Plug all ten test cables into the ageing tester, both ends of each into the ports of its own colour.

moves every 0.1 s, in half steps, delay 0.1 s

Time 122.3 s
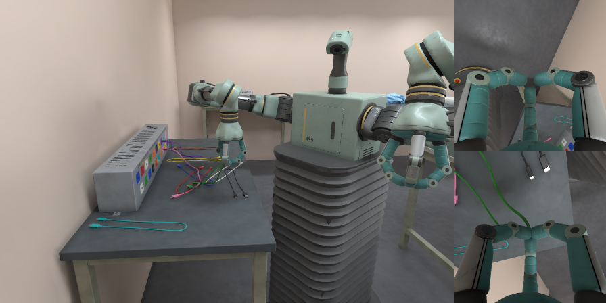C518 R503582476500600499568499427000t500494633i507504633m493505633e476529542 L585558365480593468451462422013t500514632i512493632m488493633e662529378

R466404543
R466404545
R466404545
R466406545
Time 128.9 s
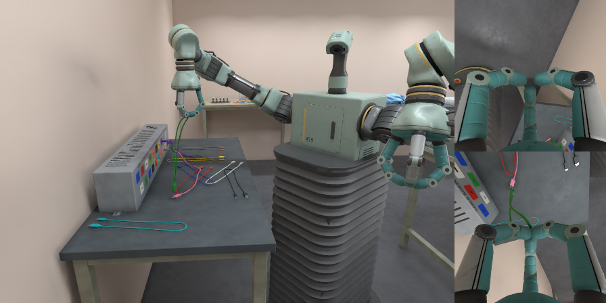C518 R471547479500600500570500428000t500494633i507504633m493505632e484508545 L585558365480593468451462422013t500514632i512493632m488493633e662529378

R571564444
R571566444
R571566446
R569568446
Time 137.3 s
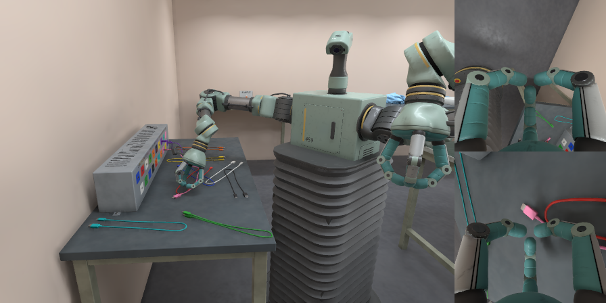C518 R460615496464584460557554562013t500486633i513507632m488507633e482545587 L585558365480593468451462422013t500514632i512493632m488493633e662529378

R479518495500496500500
R473530494500494500500
R477536495500494500500
R486534498
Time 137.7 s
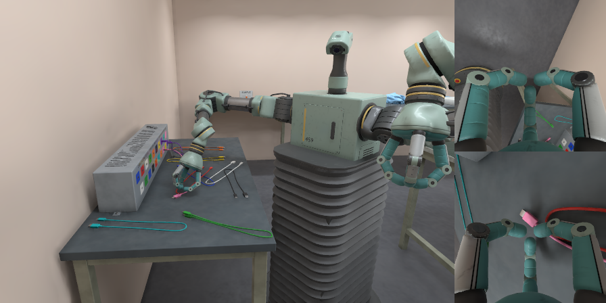C518 R456619495465584460556554564013t500486633i513507632m488507633e481546585 L585558365480593468451462422013t500514632i512493632m488493633e662529378

R494528501t500505500i497498500m504498500
R500518502i496498500
R503510504t500505500i496498500m505497500
Rt500505500i496498501m505497500
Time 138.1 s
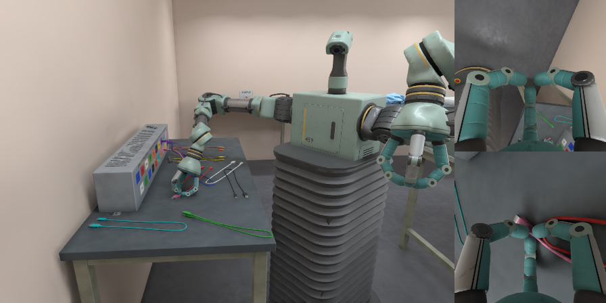C518 R455623495465584459555554564006t500490633i511505632m490505633e481549584 L585558365480593468451462422013t500514632i512493632m488493633e662529378

R502508502t500500499i499501500m501500499
R502508502500500500500t500504498i494499497m506497496
Ri494498497
R503506504
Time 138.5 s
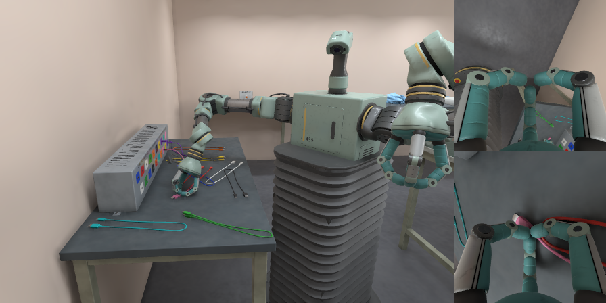C518 R455624495465584459555554564001t500492631i509503631m493503632e481549585 L585558365480593468451462422013t500514632i512493632m488493633e662529378

Rt500503499i495499498m505498497
Rt500504498i495499497m506498496
Ri494499497m506497496
R502502502t500505497i494498496m507497495
R503500504i493498496m508496495
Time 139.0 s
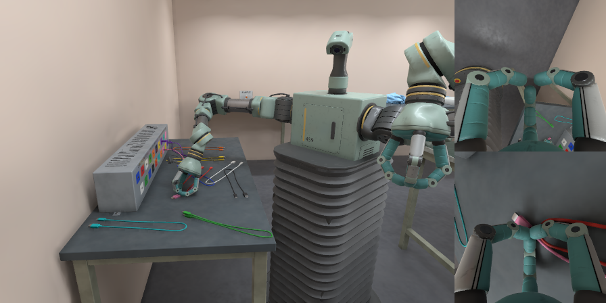C518 R455624495465584459555554564000t500493631i508503631m493503632e481549585 L585558365480593468451462422013t500514632i512493632m488493633e662529378

R502498502t500506497i492497495m508496494
R501496504t500506496m509496493
R500494502t500507496i491497494m510495493
Rt500507495i490496493m511495492
R502492502t500508495m511494491
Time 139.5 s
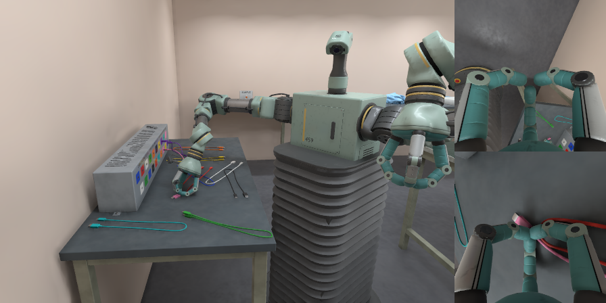C518 R455624495465584459555554564000t500494631i507503631m494503632e481549585 L585558365480593468451462422013t500514632i512493632m488493633e662529378

R502488502i489495491m512493490e500492498
R502484502t500508494i488494491m513493490e500490498
R502486502t500509494m513492489e500492498
Rt500509493i487493490m514492488e497494496
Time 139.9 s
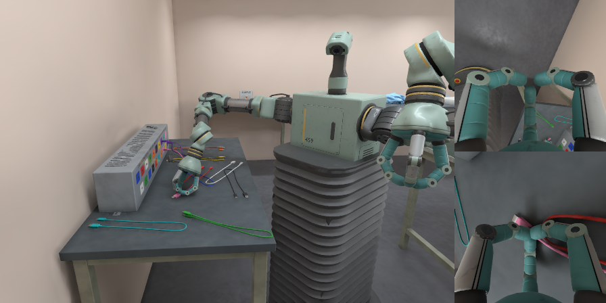C518 R455622495465584459555554564000t500494631i507503631m494504632e481548585 L585558365480593468451462422013t500514632i512493632m488493633e662529378

Rt500510493i486493489
Rt500510492i485493488m515491486
Rt500511492m516491486
Rt500511491i484492487m517491485
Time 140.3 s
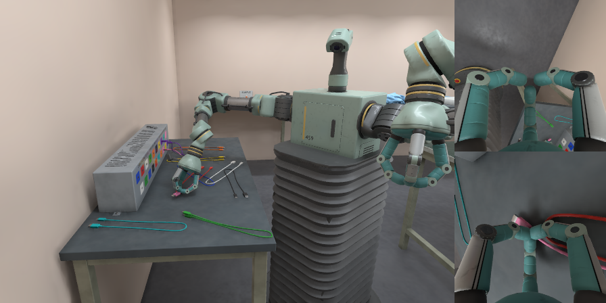C518 R456621495465584459555554564000t500494631i507503631m494503632e481547585 L585557365480593468451462422013t500514632i512493632m488493633e662528378

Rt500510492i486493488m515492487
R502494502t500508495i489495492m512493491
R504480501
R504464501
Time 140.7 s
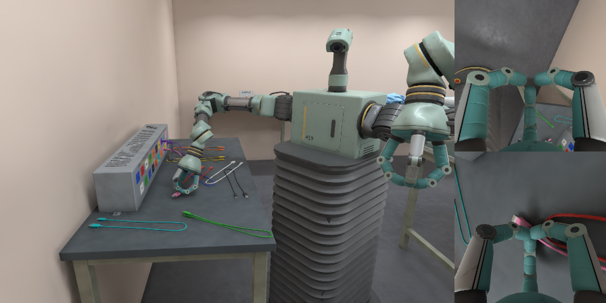C518 R456621495465584459555554564000t500494632i507503631m494503632e481547585 L585558365480593468451462422013t500514632i512493632m488493633e662528378

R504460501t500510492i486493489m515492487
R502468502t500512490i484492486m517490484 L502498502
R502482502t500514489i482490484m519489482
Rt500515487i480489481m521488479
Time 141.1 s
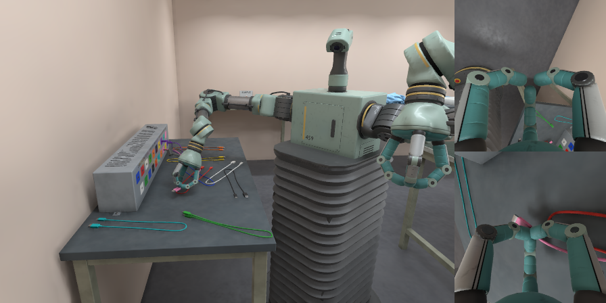C518 R456616495465584459555554564000t500495632i507503631m494503632e482545586 L585558365480593468451462422013t500514632i512493632m488493633e662528378

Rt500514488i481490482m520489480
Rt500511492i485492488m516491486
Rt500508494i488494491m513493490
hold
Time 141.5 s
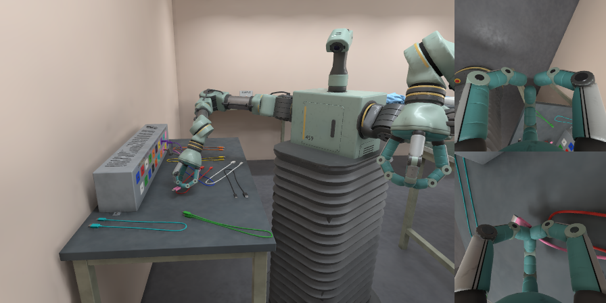C518 R456615495465584459555554564000t500495632i507503632m494503633e482545586 L585558365480593468451462422013t500514632i512493632m488493633e662528378

R500506502
R500516502t500509493i487494490m514492488
R500528502t500511491i485492487m516491485
R502534500t500513490i483491485m518490483
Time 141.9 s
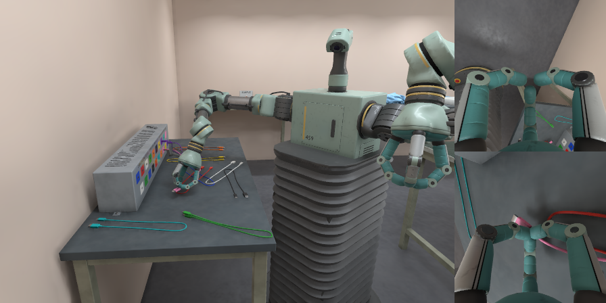C518 R456617495465584459555554564000t500495632i507503632m494503633e482546586 L585558365480593468451462422013t500514632i512493632m488493633e662528378

R502532500t500510493i487493490m514492488
R502524502t500508494i488495491m512493490
R502514502t500504496i493497494m508496493
Rt500495499i501502499m499501498
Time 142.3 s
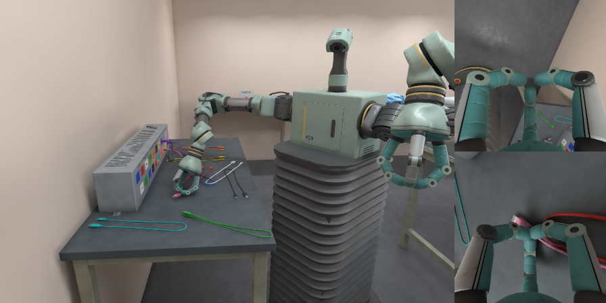C518 R456623495465584459555554564000t500494632i507503632m494503633e481549585 L585558365480593468451462422013t500514632i512493632m488493633e662528378

Rt500490501i506505501m493504500
Rt500490501i507505501m492505500
hold
Ri505503501
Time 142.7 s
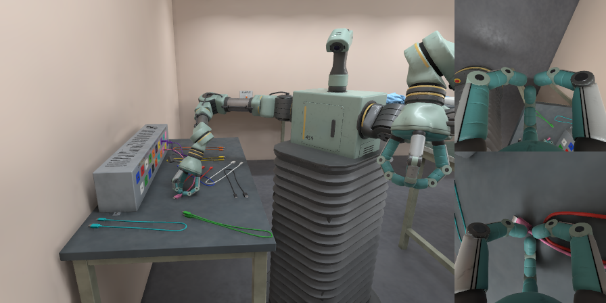C518 R456623495465584459555554564014t500484633i512507631m487508632e481549585 L585558365480593468451462422013t500514632i512493632m488493633e662528378

hold
Ri504503502
R500498502
R500496502t500501500i502502501
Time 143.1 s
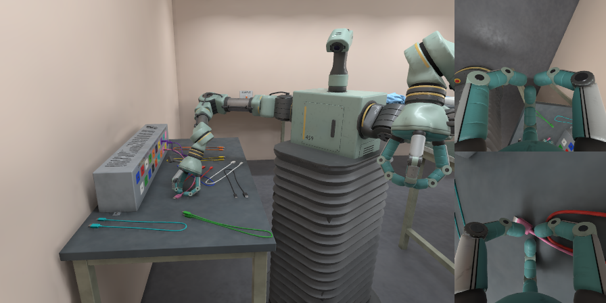C518 R456623495465584459555554564017t500483633i514508632m485508632e481549585 L585558365480593468451462422013t500514632i512493632m488493633e662528378

R500488502t500505498i496498498m505497497
R502478502t500502500i498499501m502499500
R510468501t500505497i494496496m507496496
R518464501t500499501i500500502m499500502e502482502
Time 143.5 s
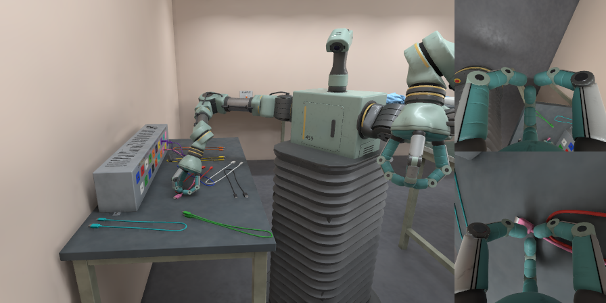C518 R456620495465584459555554564011t500487632i512506631m489507631e481548586 L585558365480593468451462422013t500514632i512493632m488493633e662528378

R518466501e500480502
R514470502
Ri501501501m499501501
R504492501
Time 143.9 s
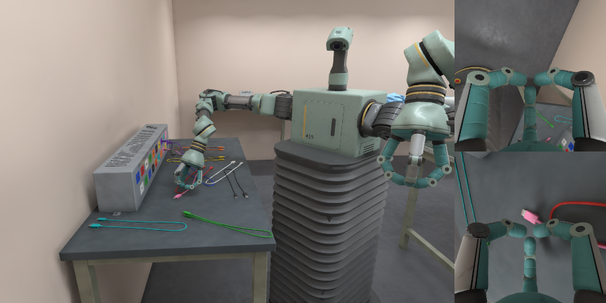C518 R459615495465584459555554564012t500486633i512507633m488507633e482545586 L585557365480593468451462422013t500514632i512493632m488493633e662527378

hold
hold
hold
R494502501500488500500e503510504 Le494504501
R486506500500478500500
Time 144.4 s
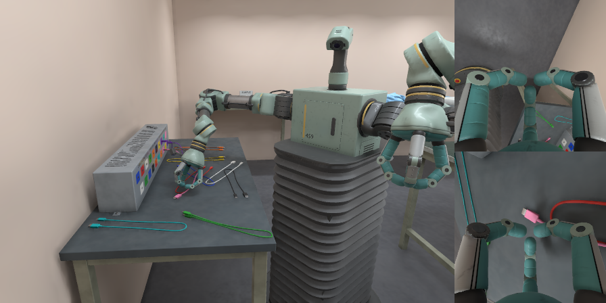C518 R459615495466584459554554565012t500486633i512507633m488507633e482545586 L585558365480593468451462422013t500514632i512493632m488493633e662527378

R480510499500470500500
R480508499498470500500
R488514500
R496520501500490500500
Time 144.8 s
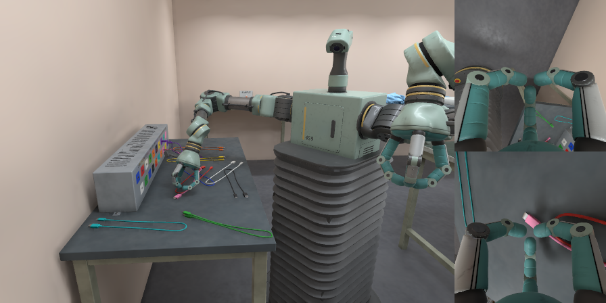C518 R456618494473584453543554573012t500486633i512507633m488507633e483546588 L585558365480593468451462422013t500514632i512493632m488493633e662528378

R500524500
R502524500
R502522502
R502518502t500504500i496498500m504498500
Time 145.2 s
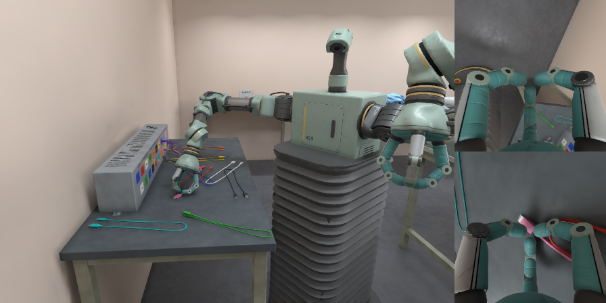C518 R456622494474584453541554573012t500486633i512507633m488507633e482548587 L585558365480593468451462422013t500514632i512493632m488493633e662528378

R500512502t500505500i495497500m504497500
R503508504t500505500m505497500
R502508502t500505500i495498500m505497500
R504508501t500505500i499501500m505497500
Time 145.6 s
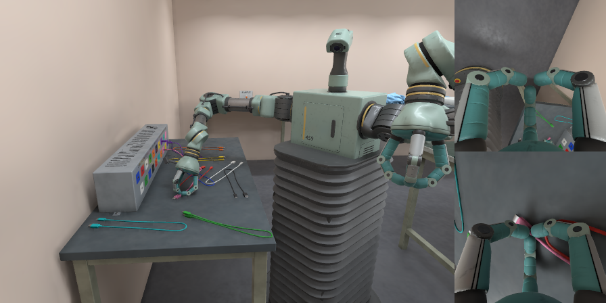C518 R455623495473584453541554573004t500490633i510504633m492505633e482549587 L585558366480593468451462422013t500514632i512493632m488493633e662528378

Rt500499500m505497500
R504508501t500499500m506496499
Rm506496499
Rt500505497i493499496m506497494
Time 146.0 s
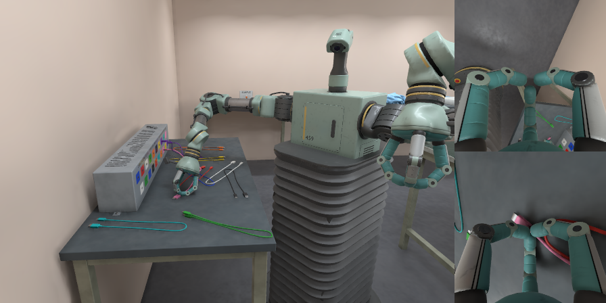C518 R456624495473584453541554574001t500490633i511503633m495502635e482549587 L585558365480593468451462422013t500514632i512493632m488493633e662528378

Rt500513491i484494488m515492485
Rt500519485i477490479m522488474
R504502499t500519484i476489477m523487472
R504500499m523487473
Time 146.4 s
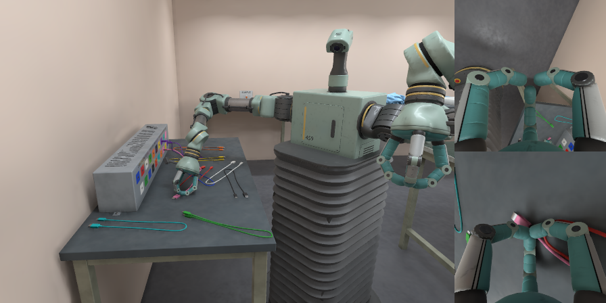C518 R455624495473584453541554573000t500493632i509502631m496502633e482549587 L585558365480593468451462422013t500514632i512493632m488493633e662528378

R504498499
R504496499
R504496499
R504494499
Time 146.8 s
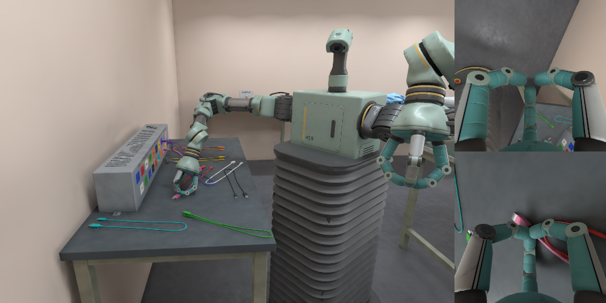C518 R456623495473584453541554573000t500493632i509502631m495502633e482549588 L585558365480593468451462422013t500514632i512493632m488493633e662528378

R502492500
R502490500m524487473
R502482500
R502474502
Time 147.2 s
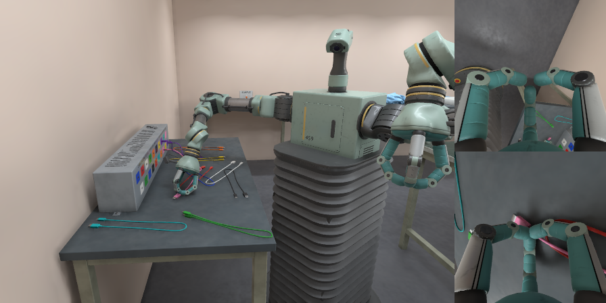C518 R456623495474584453542554573000t500493632i509502631m495502633e482549588 L585558365480593468451462422013t500514632i512493632m488493633e662528378

R502466502
R500464502
R500466502
R500474500
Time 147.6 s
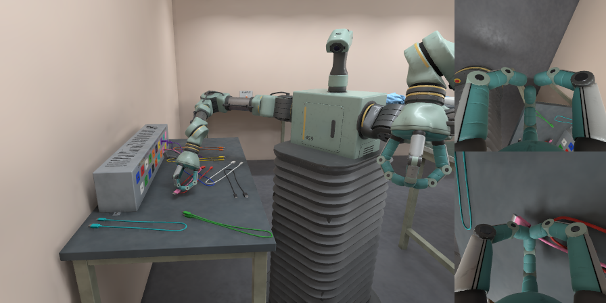C518 R456618495474584453541554573000t500493632i509502631m495502633e483547589 L585558365480593468451462422013t500514632i512493632m488493633e662528378

hold
R502492502
R502496502
Re497492494
Le496500499
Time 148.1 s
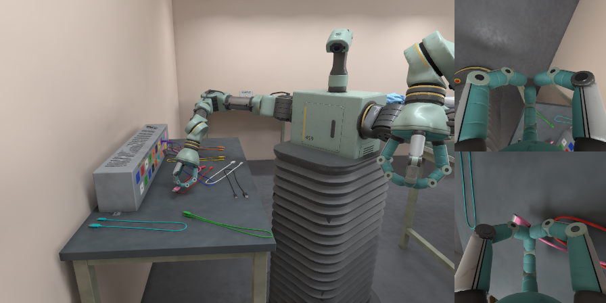C518 R456615495474584453542554573000t500493632i509502631m495502633e483546589 L585558365480593468451462422013t500514632i512493632m488493633e662528378

hold
hold
hold
R501474506500504500500
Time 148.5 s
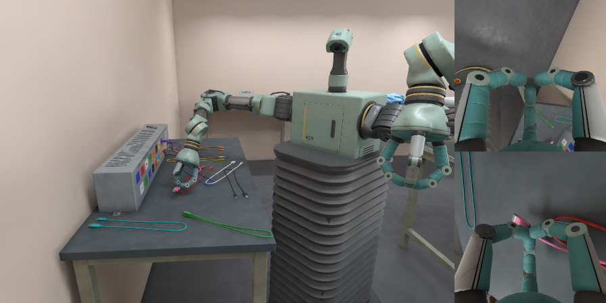C518 R456615495474584453542554573000t500493632i509502631m495502633e483546589 L585558365480593468451462422013t500514632i512493632m488493633e662528378

R500450512498508500500e508480513
R497418523498512502500e516468526
R496398533496514503500
R494386543491516507500
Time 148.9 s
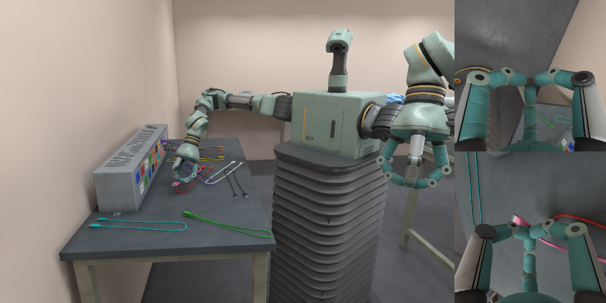C518 R455609496472584454544554571000t500493632i509502631m495502633e485543591 L585558365480593468451462422013t500514632i512493632m488493633e662528378

R495386549483516510500
R495404549480514515500
R494424543478512515500
R495438537480510515500
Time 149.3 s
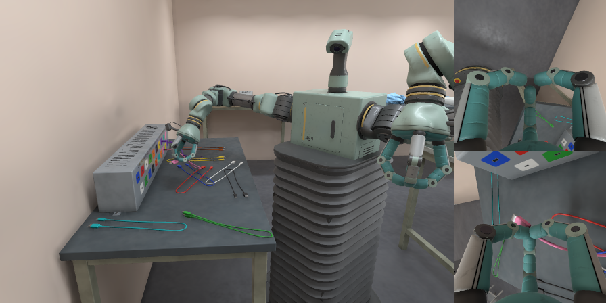C518 R454588505461577449547564561000t500493632i509502631m495502633e493543604 L585558365480593468451462422013t500514632i512493632m488493633e662528378

R495442535480508515500
R495444535480508517500t500519484
R495444537480508517500
R495446537480508517500
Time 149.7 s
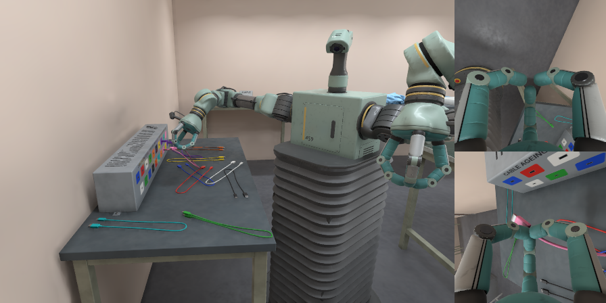C518 R453580510453568444544573552000t500493632i509502631m495502633e499546611 L585558365480593468451462422013t500514632i512493632m488493633e662528378

R495446537482508517500i476489478
R493446537482508517500
R493446537482508517500
R493446539482510517500
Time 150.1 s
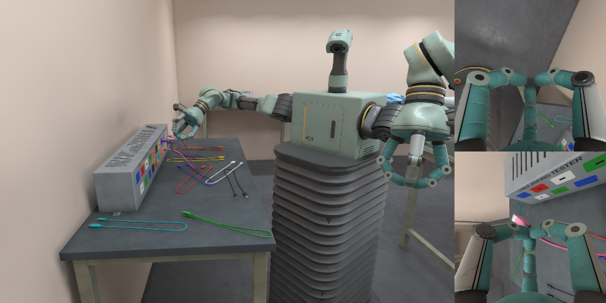C518 R451569517443555439538584540000t500494633i508502631m495502633e507551619 L585558365480593468451462422013t500514632i512493632m488493633e662528378

R494444541482510517500
R491432552477512523500
R489418566474514528500e555546533
R487408581470516532500
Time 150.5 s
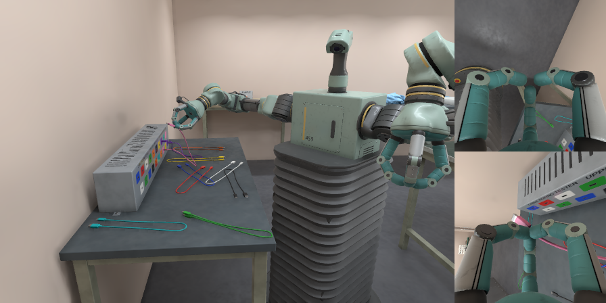C518 R449559524434540437530591528000t500494633i508502631m495502633e516556624 L585558365480593468451462422013t500514632i512493632m488493633e662528378

R486408589472516532500
R487418597476516530500
R486428605480516527500
R487440613485516520500
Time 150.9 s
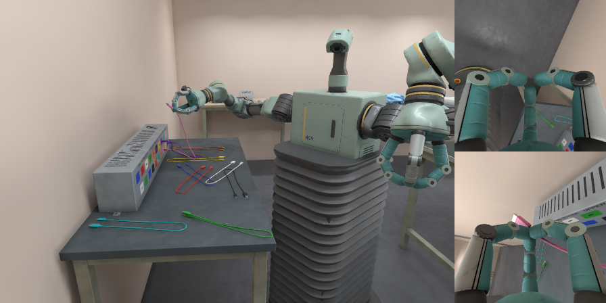C518 R447545537424520439516598512000t500494633i508502631m495502633e524564628 L585558365480593468451462422013t500514632i512493632m488493633e662528378

R490452618488518514500e557538514
R491464624493518507500e555532515
R494474628497518505500e554526513
R494484630498516502500e554520513
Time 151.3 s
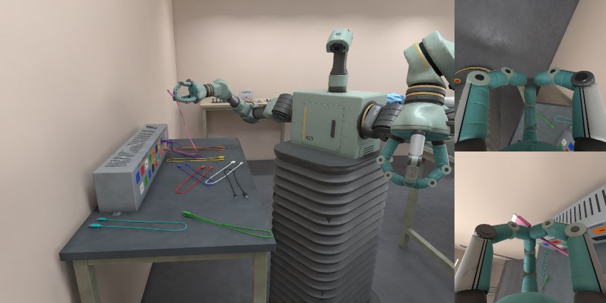C518 R444535560416507447507600503000t500494633i508502631m495502633e537571632 L585558365480593468451462422013t500514632i512493632m488493633e662528378

R494490630498516502500e554520511
R494492628498516502500e546516508
R494492628498518502500e541512506
R494494628500518502500e535510505
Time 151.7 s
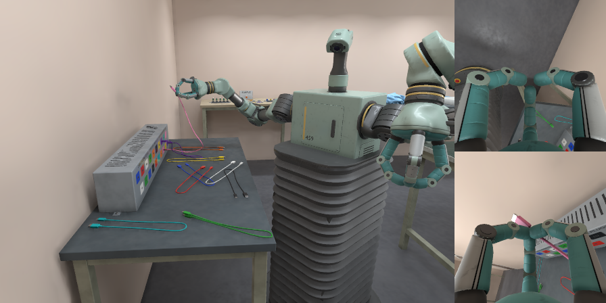C518 R443534580411506454506600502000t500494633i508502631m495502633e543574633 L585558365480593468451462422013t500514632i512493632m488493633e662528378

R496498630500518502500e531508504
R496502630500518502500e527510502
R496510628498518502500
R495522624500518500500
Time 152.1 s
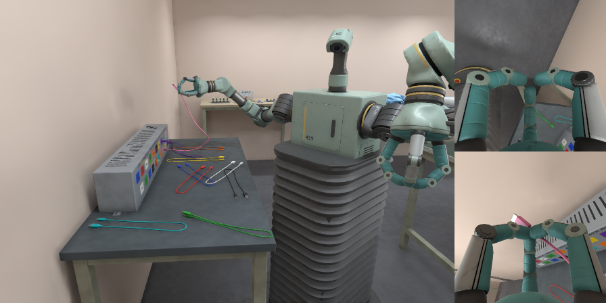C518 R441534602407505463505600501000t500494633i508502631m495502633e549575634 L585558365480593468451462422013t500514632i512493632m488493633e662528378

R497536622501516496500
R500554613504516485500
R500568605505516475500e521484507
R502582591507518467500e519476509
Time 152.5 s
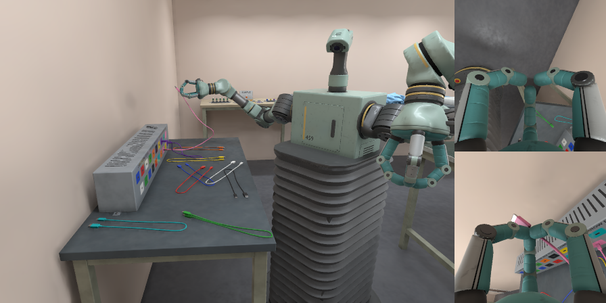C518 R440541625404509473509600501000t500494633i508502631m495502633e554575634 L585558366480593468451462422013t500514632i512493632m488493633e662528378

R503588578507518461500
R502584558507516463500
R502570542506512469500i476489477
R500558530504510473500
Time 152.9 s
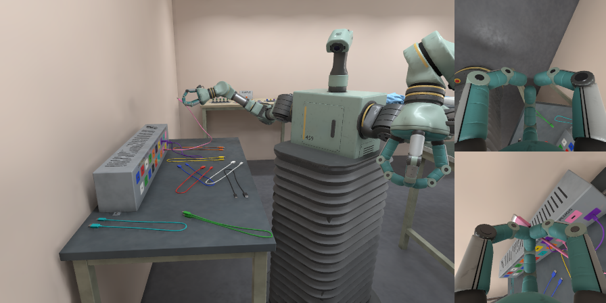C518 R440555638406528482528596503000t500494633i508502631m495502633e556571636 L585558366480593468451462422013t500514632i512493632m488493633e662528378

R500554526505508475500
R499554524502508473500
R497556521502508473500
R497556519502510473500e484478502
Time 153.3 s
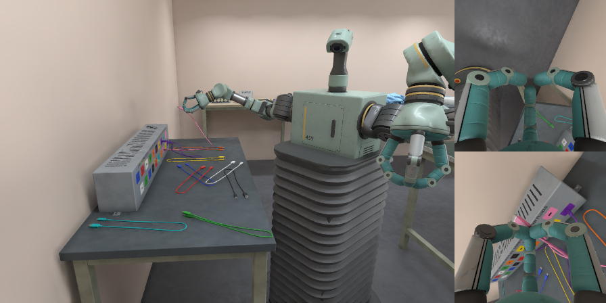C518 R440566643411543488543590503000t500494633i508502631m495502633e556566637 L585558365480593468451462422013t500514632i512493632m488493633e662528378

R494556515503510475500e480482501
R491556507503508475500e474482500
R486556498501508476500e467480498
R483554490500508474500e463478497
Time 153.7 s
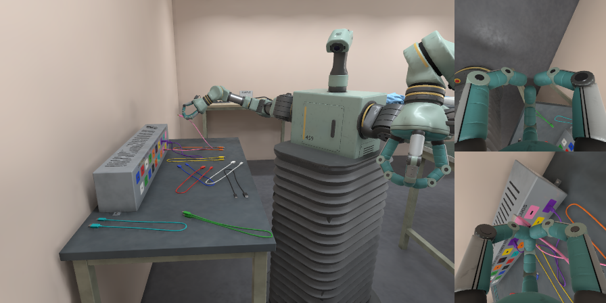C518 R439577646418556493556583501000t500494633i508502631m495502633e553563637 L585558366480593468451462422013t500514632i512493632m488493633e662528378

R480556487500510474500
R472564474502512469500
R463570463500512470500
R458564459501510476500
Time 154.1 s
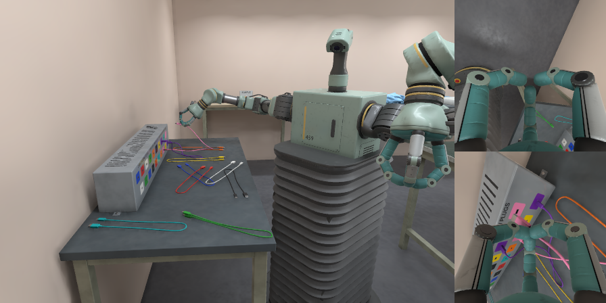C518 R435587644427569497569573498000t500494633i508502631m495502633e547559636 L585558366480593468451462422013t500514632i512493632m488493633e662528378

R459550469500506486500
R465528483
R473510492
R483500496500500500500
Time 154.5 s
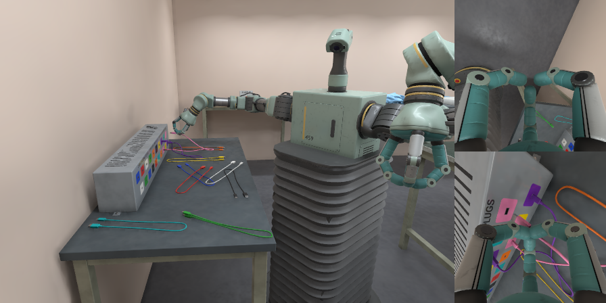C518 R427598638436577500576564495000t500494633i508502631m495502633e535556634 L584558365480593468451462422013t500514632i512493632m488493633e662528378

hold
hold
hold
hold
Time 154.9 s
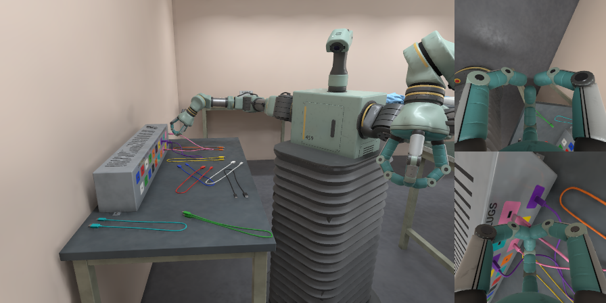C518 R426598637436577500577564495000t500494633i508502631m495502633e534556633 L585558366480593468451462422013t500514632i512493632m488493633e662528378

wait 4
R500494500
R496494499
R492494499
R492494499
R494498499
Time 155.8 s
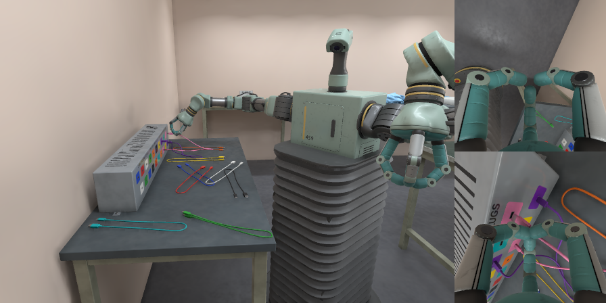C518 R424598637436577500577564495000t500494633i508502631m495502633e532556633 L585558366480593468451462422013t500514632i512493632m488493633e662528378

R495500497
R495504495
R495504495
R495502495
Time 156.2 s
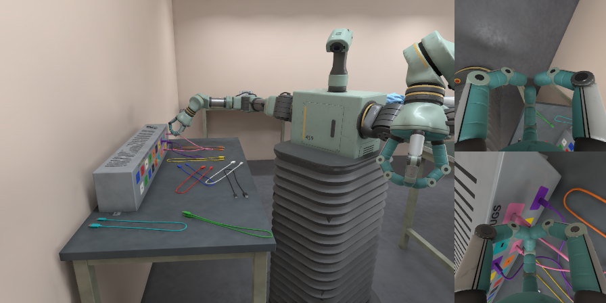C518 R423599637436577500577564495000t500494633i508502631m495502633e531556632 L585558366480593468451462422013t500514632i512493632m488493633e662528378

R495498497
R496496499
R494492501
R492492501
